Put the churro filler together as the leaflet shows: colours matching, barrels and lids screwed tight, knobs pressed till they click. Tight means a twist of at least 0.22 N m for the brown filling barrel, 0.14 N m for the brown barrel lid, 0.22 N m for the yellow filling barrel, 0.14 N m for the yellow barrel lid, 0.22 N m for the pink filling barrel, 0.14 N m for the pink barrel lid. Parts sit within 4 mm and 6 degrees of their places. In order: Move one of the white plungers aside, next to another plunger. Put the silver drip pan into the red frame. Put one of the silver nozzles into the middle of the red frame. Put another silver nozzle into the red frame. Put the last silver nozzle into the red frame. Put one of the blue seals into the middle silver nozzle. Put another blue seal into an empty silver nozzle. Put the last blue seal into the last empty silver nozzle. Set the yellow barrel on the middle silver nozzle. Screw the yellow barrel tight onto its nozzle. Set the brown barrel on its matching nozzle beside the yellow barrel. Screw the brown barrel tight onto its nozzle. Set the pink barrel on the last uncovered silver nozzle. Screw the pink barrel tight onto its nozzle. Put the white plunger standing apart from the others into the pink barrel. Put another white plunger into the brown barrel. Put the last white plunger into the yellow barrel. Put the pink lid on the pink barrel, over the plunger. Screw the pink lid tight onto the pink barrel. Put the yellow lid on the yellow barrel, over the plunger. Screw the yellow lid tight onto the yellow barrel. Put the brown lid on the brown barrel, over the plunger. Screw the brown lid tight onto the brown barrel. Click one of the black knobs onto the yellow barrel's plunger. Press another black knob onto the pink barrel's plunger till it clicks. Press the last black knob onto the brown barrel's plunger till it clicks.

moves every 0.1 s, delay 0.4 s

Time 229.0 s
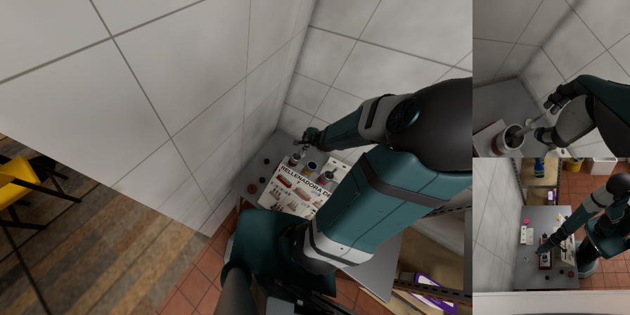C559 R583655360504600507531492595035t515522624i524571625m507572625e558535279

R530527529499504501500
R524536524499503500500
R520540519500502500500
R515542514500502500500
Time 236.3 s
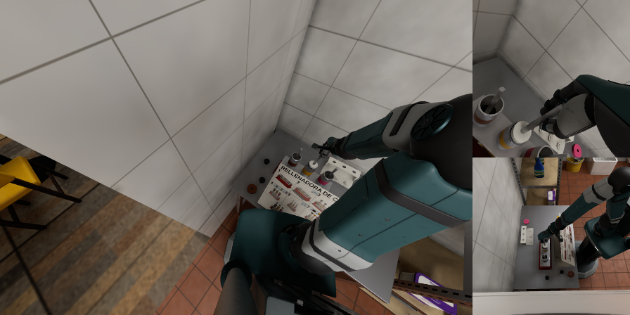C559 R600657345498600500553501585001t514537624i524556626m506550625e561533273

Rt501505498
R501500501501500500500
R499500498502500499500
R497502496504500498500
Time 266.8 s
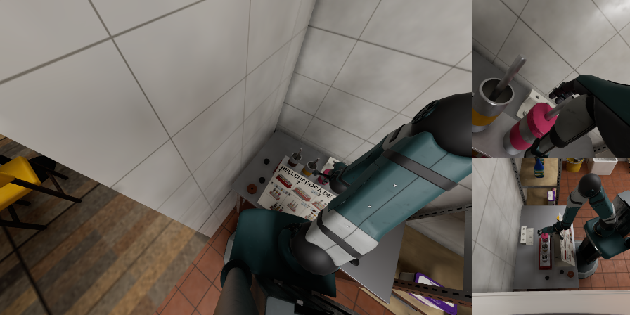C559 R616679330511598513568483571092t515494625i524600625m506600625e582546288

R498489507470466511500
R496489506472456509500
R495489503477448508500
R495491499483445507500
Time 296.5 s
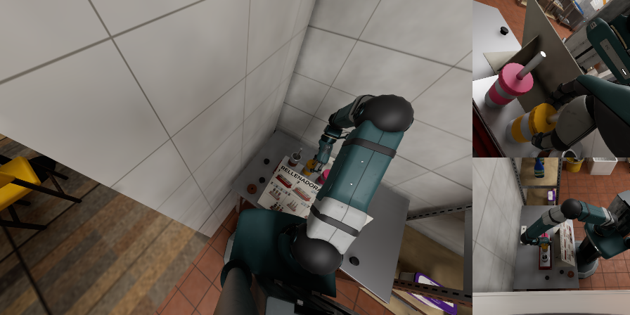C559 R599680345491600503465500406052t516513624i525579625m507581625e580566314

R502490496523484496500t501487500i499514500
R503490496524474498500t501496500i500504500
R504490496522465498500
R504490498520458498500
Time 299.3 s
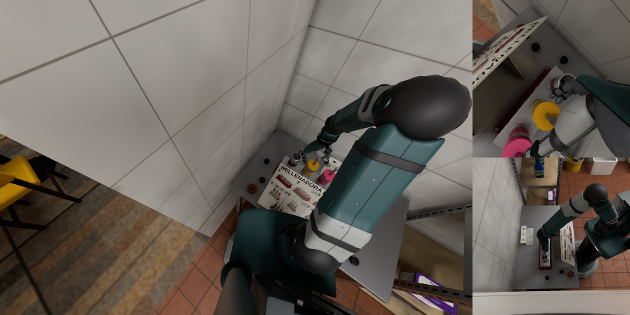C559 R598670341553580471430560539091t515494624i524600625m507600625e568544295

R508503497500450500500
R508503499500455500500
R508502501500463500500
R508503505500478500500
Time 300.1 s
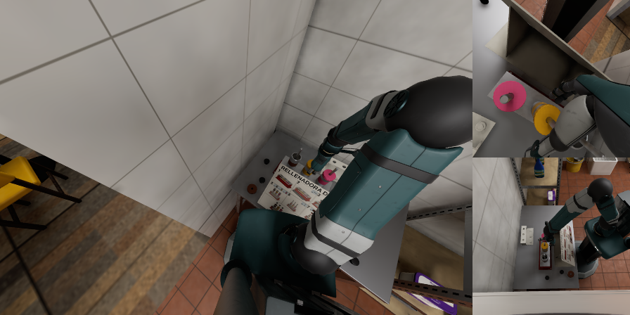C559 R602672341539580546449560439091t515494624i524600625m507600625e569542291

R493501501500553500500
R493501503501558499500m498497501
R494501504501559499500
R496501506501559500500
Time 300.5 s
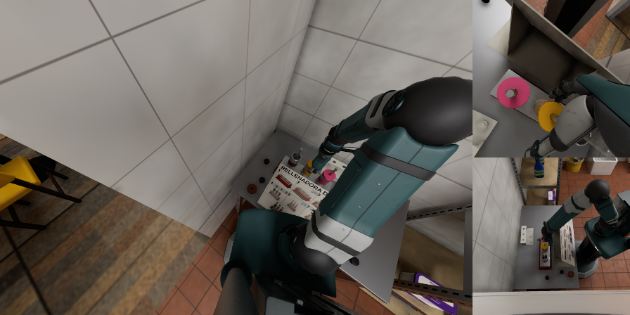C559 R603673342549580535435560453092t515494624i524600625m508601625e570544294

R498502506500558500500m498495501
R500502506500558500500
R501501504501559500500m498493501
R503501503501559499500m499493502
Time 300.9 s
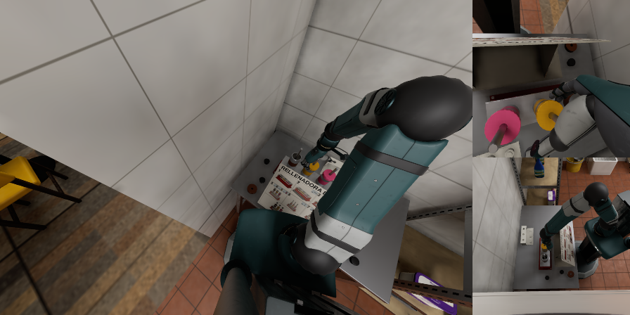C559 R600673341559580489421560514092t515494624i524600625m507603625e570545297

R503502501500559500500m499492502
R504502500500559500500
R504502498500559500500i500498500m500491501
R503501496499559501500
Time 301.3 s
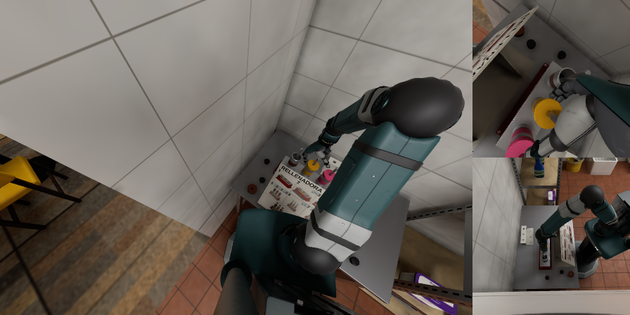C559 R599673342533580449457560567093t515494624i524600625m506603625e572548298

R501501495499558501500m500492501
R501501494499558501500m500491501
R500501494499558501500i499496501
R498502494499558501500
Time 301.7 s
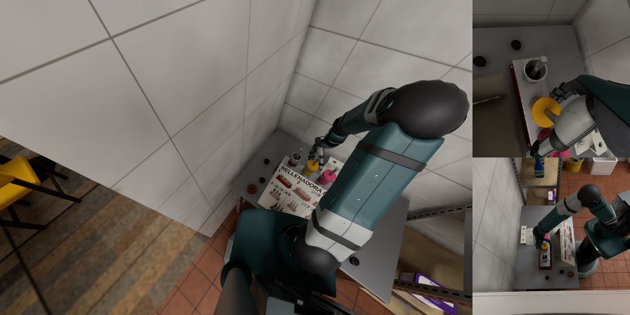C559 R598673343491580441512559579093t515494624i524601625m506602625e574548298

R496501494499558501500
R495501494499559501500i500495502
R493501495499559500500i500494502m501493500
R492501497500558500500
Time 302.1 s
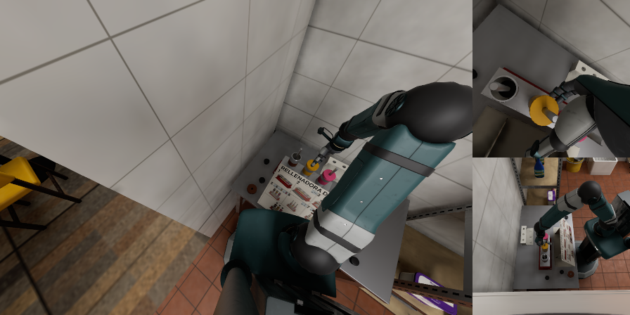C559 R598673343450580467566560545092t515494624i524602624m506600626e576547295

R491501499500558500500i499493502
R491501502499558501500i499492502m501496500
R491501504499558501500
R492502507500558500500i499491502m501499500
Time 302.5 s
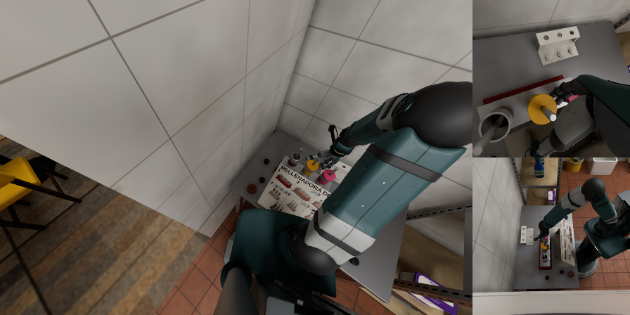C559 R596673343443580520576560474091t515494624i524602625m506598626e573544291

R493501508500556500500
R495501509500549500500i499491502m500502500
R498501509500538500500i499491501m500504499
R500501507501522500500
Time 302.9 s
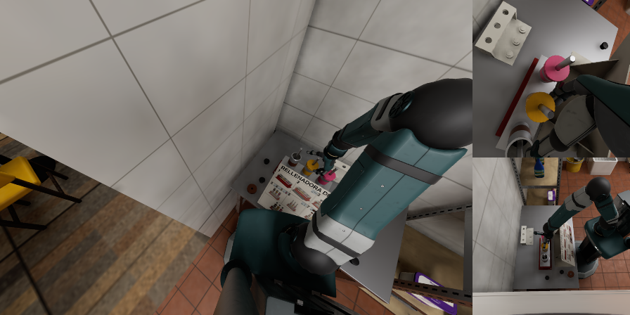C559 R595673345470580552539560431090t515494624i524602625m507595626e571542291

R501500504501509500500i500491501m499503500
R501500503
hold
R500499502i500492502
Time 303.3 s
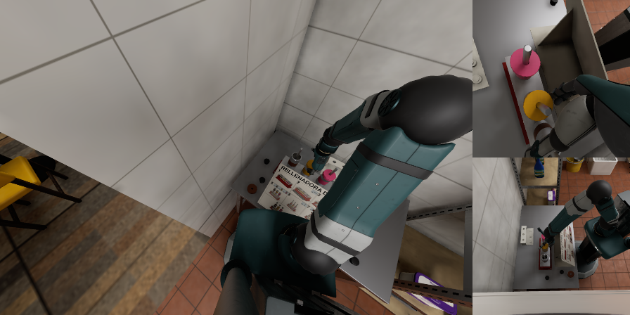C559 R595674347512581558483559421090t515494624i523600625m507597625e568543293

R499496497
R499493492501498500500
R501490490501486500500i501493502
R504490492501471500500
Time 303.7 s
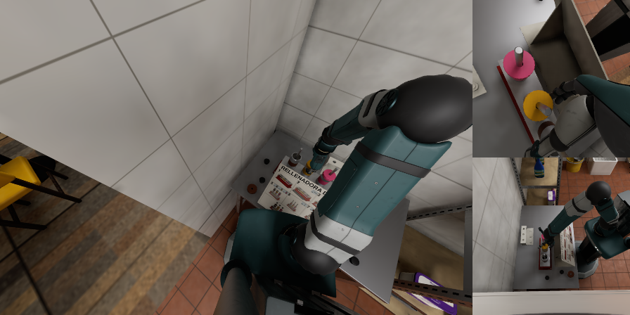C559 R595674347515581558480559422091t515494624i523600625m506600625e568543293

R506493496500457500500i501504499
R507495500500448500500i500507498
R508498501500443500500
R508499500500442500500i500504499
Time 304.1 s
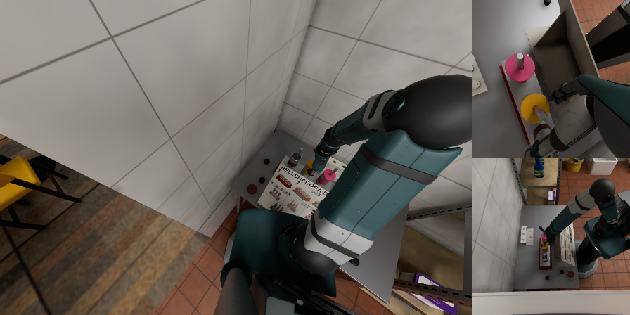C559 R595671344507580560491560421087t515494624i524592627m506600625e567541290

R508500501500442500500
R507500502500443500500
R506500504500443500500
R505500505500443500500
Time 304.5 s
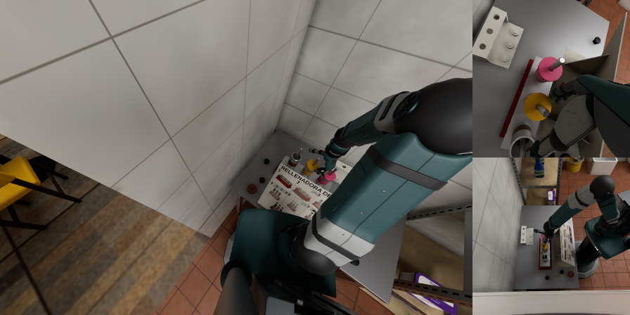C559 R596669343460580545553560441091t515494624i524599625m506600625e570541288

R502500506500442500500
R500500506501442500500
R498500505500443500500
R497500505500443500500
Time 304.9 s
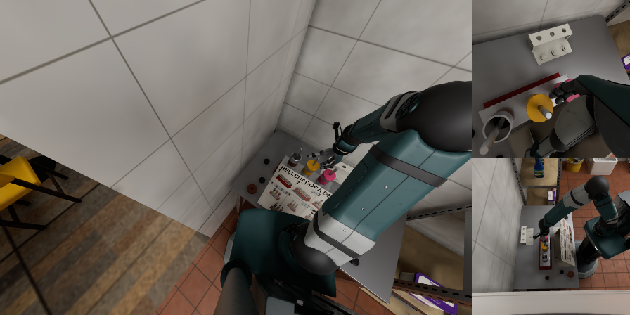C559 R598669343440580507579560490091t515494624i524600625m506600625e573543290

R496500504500443500500
R496500502500443500500
R495499501500443500500
R495500500500442500500
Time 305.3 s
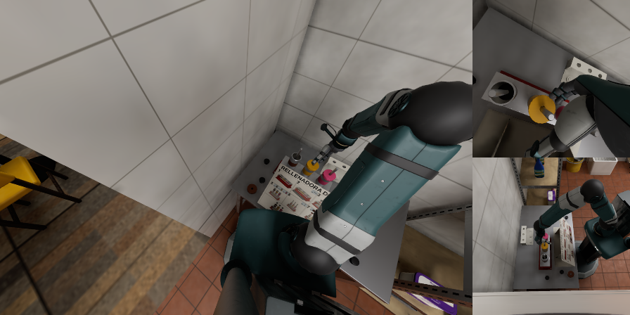C559 R598669344458580456555561558091t515494624i524600625m506600625e575546295

R495500498500443500500
R495500496500443500500
R496499494500443500500
R498500493500443500500
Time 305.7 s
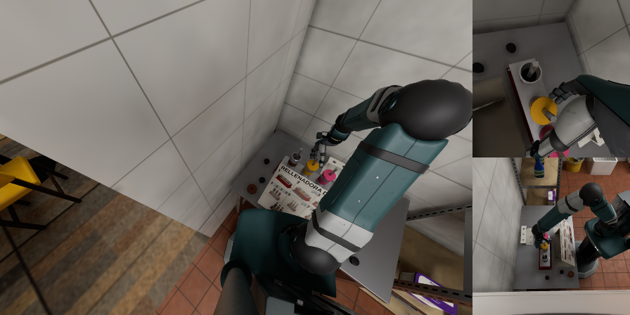C559 R598669344497580440503560580091t515494624i524600625m506600625e573547297

R500500493500443500500
R502500493500443500500
R504500493500443500500
R506500493500443500500
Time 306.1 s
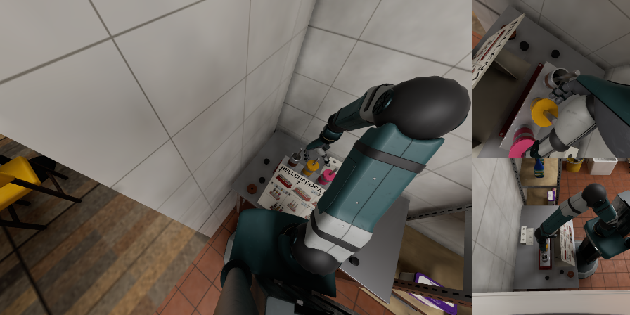C559 R598669342547580462438560551091t515494624i524600625m506600625e569545296

R506502493499442500500
R505504494499444500500
R506506497500452500500
R507508500500462500500
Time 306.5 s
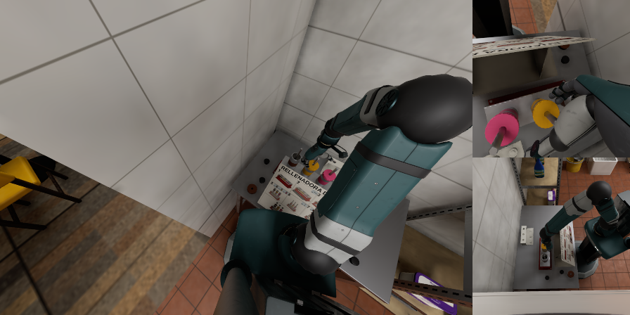C559 R600669341560580508421560490091t515494624i524600625m506600625e567542292

R508509505500478500500
R508508508500495500500
R503505506500514500500
R498502501500530500500
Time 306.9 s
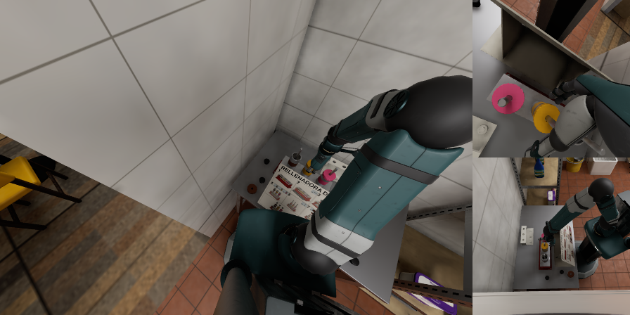C559 R602672341541580544446560441091t515494624i524600625m506600625e569542291

R494501500500544500500
R493501501501554499500
R493501503501558499500
R494501504501559499500m499497501
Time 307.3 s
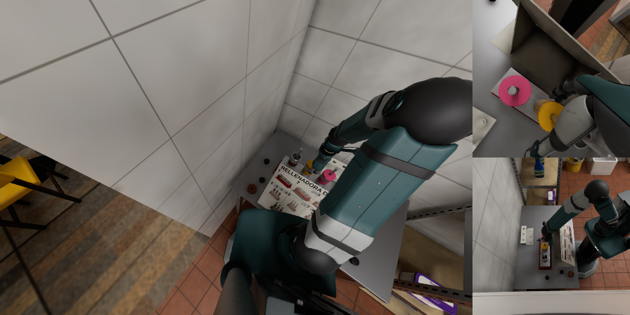C559 R603674343543580541442560444092t515494624i524600625m507601625e570544293

R496502506500559500500
R498502506500559500500m499496501
R499502506501559499500m499495501
R501501505501559499500
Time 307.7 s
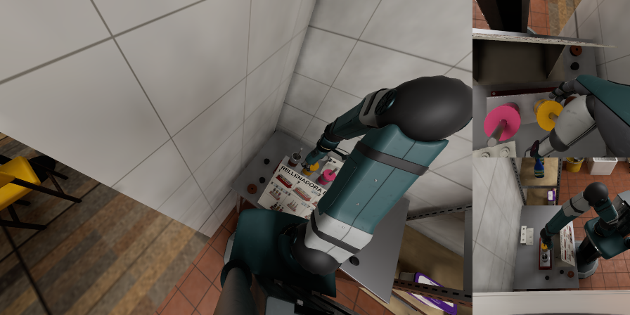C559 R601673341560580495420560506092t515494624i524600625m507602625e570545296

R502502503500559500500m498494501
R503502502500559500500
R504502501500559500500m499493501
R503501499500559500500
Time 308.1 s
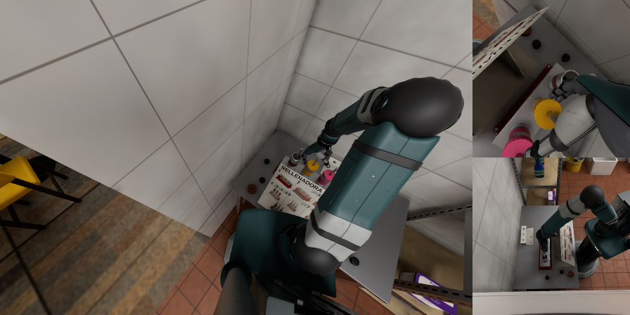C559 R599674342542580456445560558092t515494624i524600625m507602625e571547298

R503501497499559501500
R502501496499559501500m500493501
R501502495499559501500i499498501m500493502
R499501495500559500500m500492502
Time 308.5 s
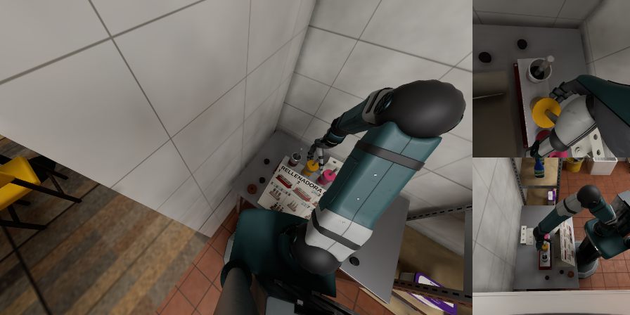C559 R598674343496580440505560580092t515494624i524601625m506601625e574549299

R497501496499559501500i499497501
R496502497499559501500i500496501
R495502498499558501500
R494502499499558501500
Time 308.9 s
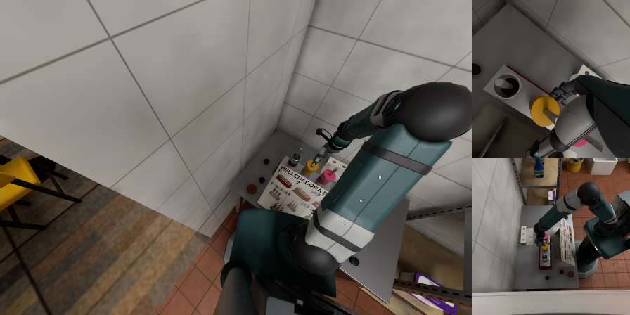C559 R597674344450580468567559544092t515494624i524602625m506601626e576547295

R494502500499558501500
R494502502499559501500i499495500
R495502503499559501500m500491500
R495503502499559501500i498494501
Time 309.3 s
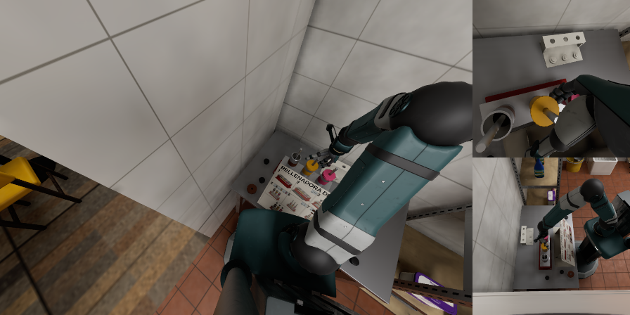C559 R597674345441580510579560489092t515494624i524601625m506601626e575546293

R495502502499559500500m498488501
R495502503499558500500
R496502504500550500500i496494501m496487501
R497502505500540500500m496487501
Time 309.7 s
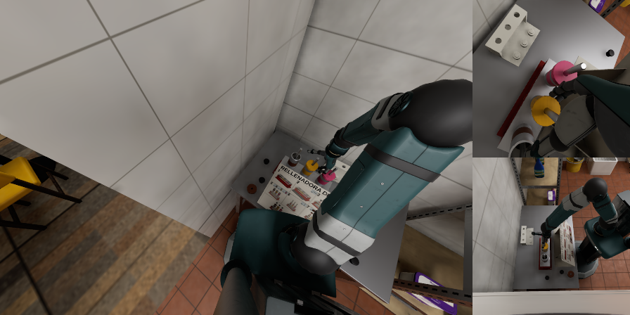C559 R598674347466580550545560434093t515494624i525601624m508603625e572544292

R498501506500524500500m496486501
R499500506501510499500
Ri496494502m497488502
hold
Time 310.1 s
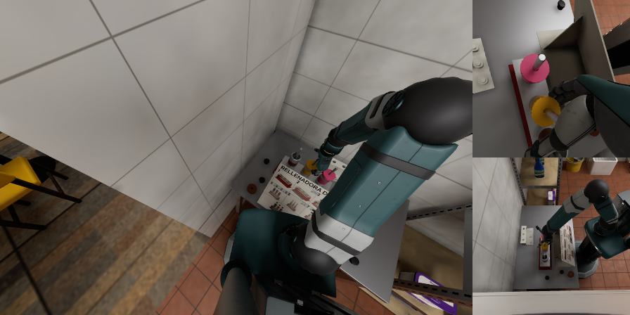C559 R599675347511580558484559421092t515494624i525600625m508601625e570544294

R499501505t500506500i498496501m499493501
R497500500i499500500m500498500
R496495494501502499500t500501500m500499500
R496482493t500502501i499498500m500498500
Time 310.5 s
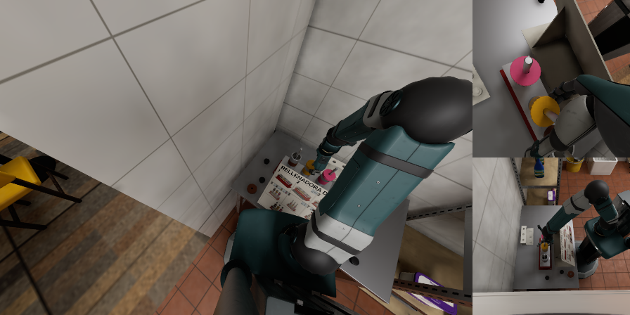C559 R599674347515581557478559422091t515494624i524600625m506600625e570544294

R498468495t500507501i500494500m500495500
R499457498t500509501
R498453500500498500500t500500499
R489460498500485500500t500502500i500499500m500497500
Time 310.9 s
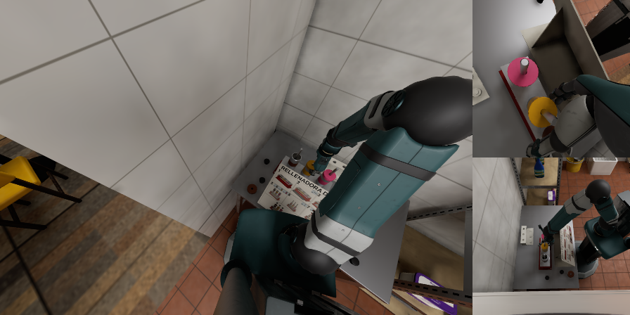C559 R598671344517580557477559423086t515498624i523599626m506598625e568541290

R480471495500470500500t500496499m500499500
R473480493500460500500
R470485494500457500500
R469489494501456499500t500498500
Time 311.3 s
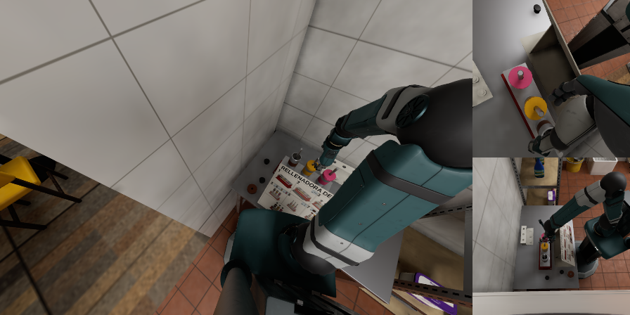C559 R596654344512580559484560422075t515503625i523593626m506593625e562535278

R470491495502456499500
R470494495503456498500
R470497496504457497500
R470499496504457496500
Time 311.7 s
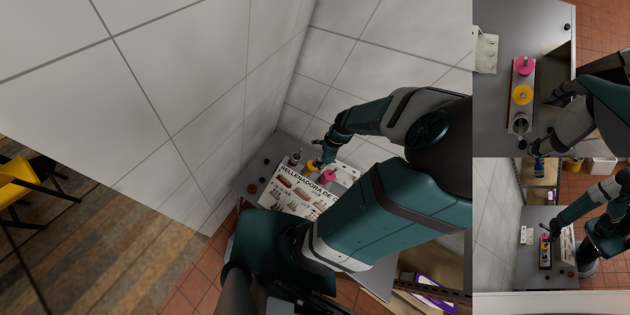C559 R585647341482580557524560424077t515501624i523593626m506593625e557532270

R470499496505456496500
R469499497505456495500
R469500497505457495500
R468500498504457494500
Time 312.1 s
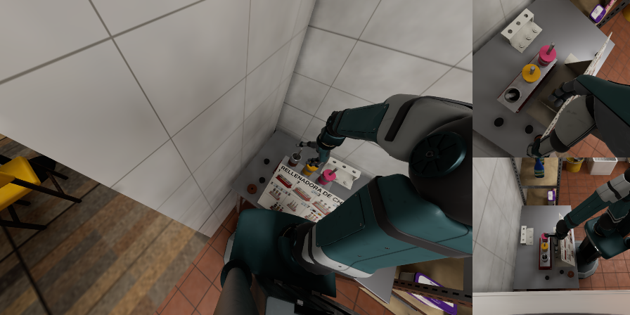C559 R571645339453579540565562456078t515500624i523593626m506593625e553530263

R468499498504457494500
R468499498505457493500
R467499497505457493500
R466499497505457493500
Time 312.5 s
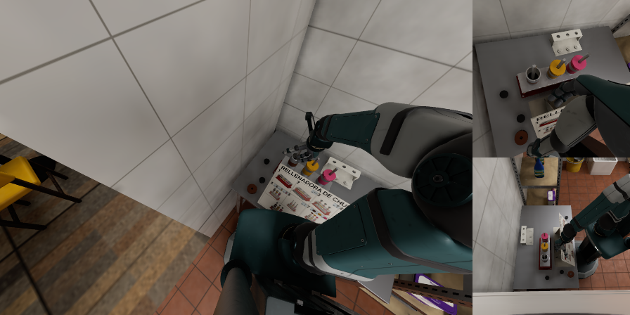C559 R559645336442581512582557508078t515500624i523593626m506593625e550530258

R466500497505457492500
R466508496505458492500
R466518495505459492500
R469533496505464493500
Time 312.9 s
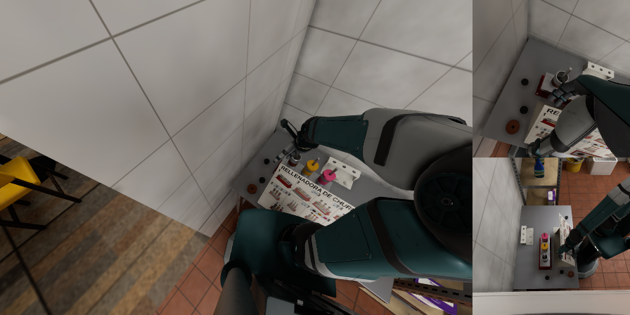C559 R545645334456588481562545564078t515500624i523593626m506593625e549529255

R474546497503470494500
R480554497502478496500
R484557498501483497500
R487557497501486497500
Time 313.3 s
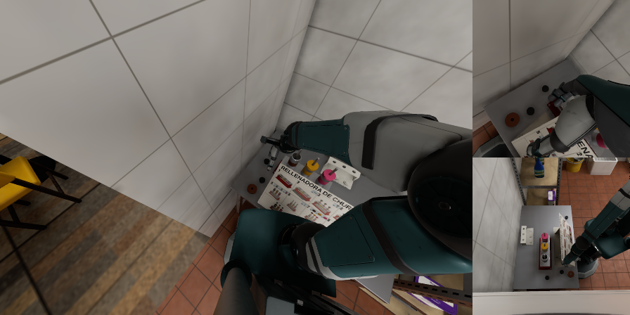C559 R535650332479593469524536590078t515500624i523593626m506593625e548530257

R488557497501487498500
R489557497503488498500
R490557497504489499500
R492555497507491499500
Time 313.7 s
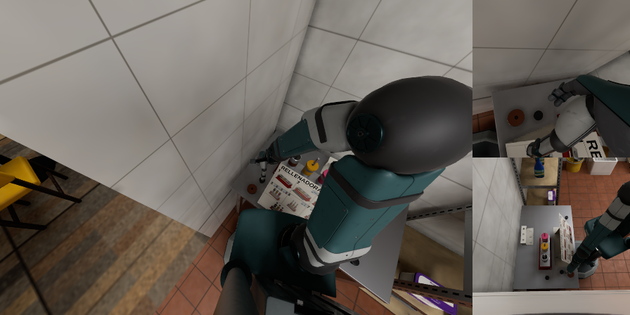C559 R529672331495594467497533594078t515500624i523593626m506593625e544534278

R494553497510492501500
R496551497514495502500
R497548497517497504500
R499539496517499504500
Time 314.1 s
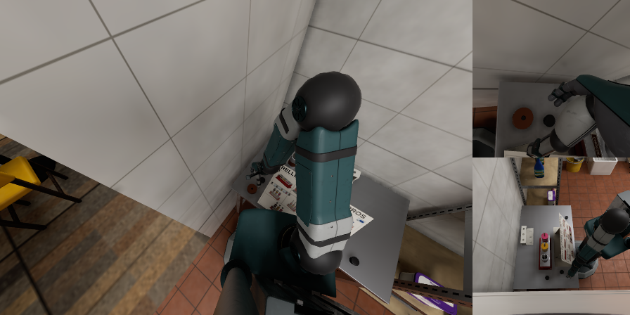C559 R525698330505596472480529594078t515500624i523593626m506593625e534552307

R500528497514500504500
R501515498508501503500
R501506499
R501501499501500500500
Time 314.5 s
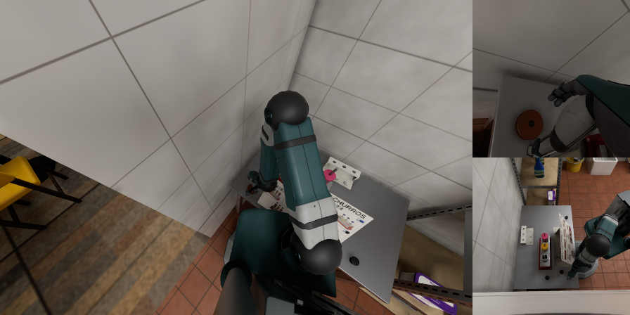C559 R523715329503599490474511596078t515500624i523593626m506593625e530570321

R500501499
hold
R500501500
R501508500
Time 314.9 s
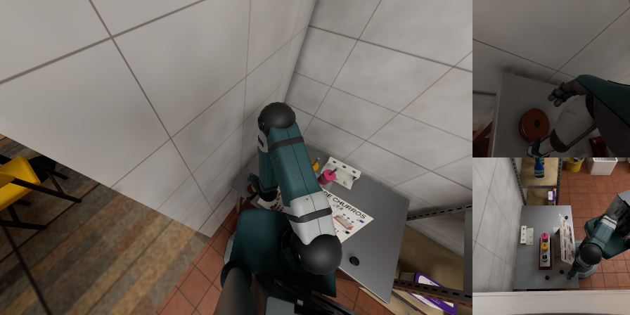C559 R523721329500600500474500597078t515500624i523593626m506593625e528584328

R501517499
R501521500
R501520500
R500512500
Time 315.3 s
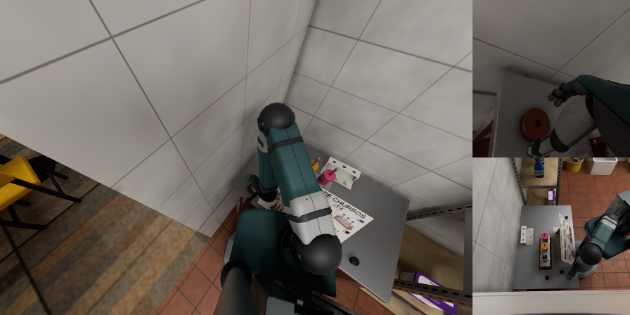C559 R523721329500600500474500596078t515500624i523593626m506593625e527584328

hold
R500500500
hold
Rt500505500i500496500m500495500
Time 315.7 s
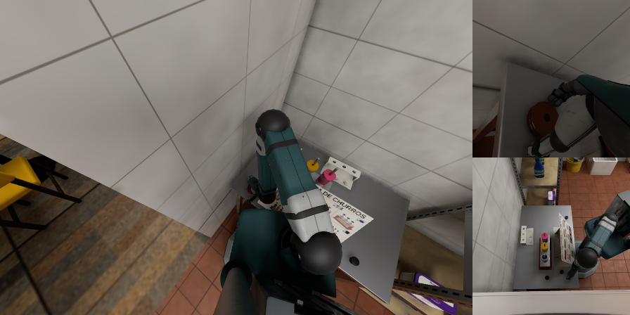C559 R524729329500600500474500597078t515500624i523593626m506593625e527593331

hold
Rm500495500
Rt500504500i500496500m500495500
Rt500504500m501495500
Rt500504500i500496500m501495500
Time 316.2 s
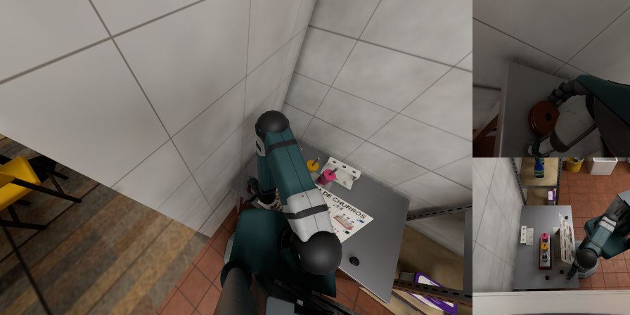C559 R524730329500600500474500596071t515503624i523590626m506589625e527594331

Rt500504500i500496500m500495500
Rt500504500i500496500m500495500
Rt500504500i500496500m500495500
Rt500499500i500496500m500499500
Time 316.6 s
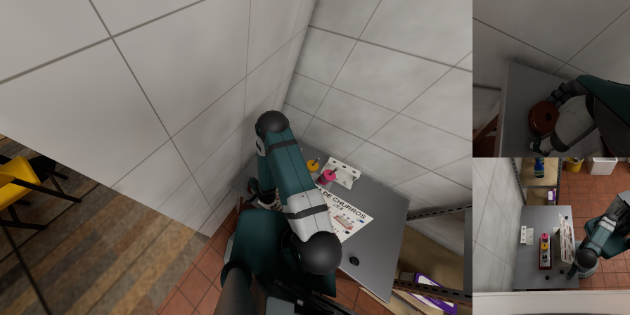C559 R524730329500600500474500596062t515508624i523586626m507584625e527594331

Rt500499500i500496500
Ri500495500
Rt500503500i500499500m500498500
Rt500511500i500498500m500495499
Rt501517499i500495499m500493498
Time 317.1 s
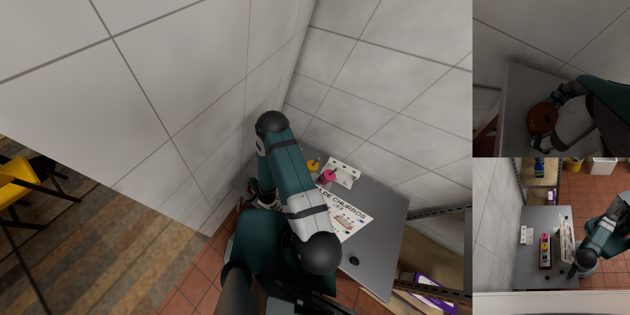C559 R524730329500600500474500596057t515509624i523581626m507580626e527594331

Rt501517498i500493499m500492498
R500499500t501517498i499491499m500491498
R500490500
R500480500499501500500
R500468501496501499500
R500460502492500498500
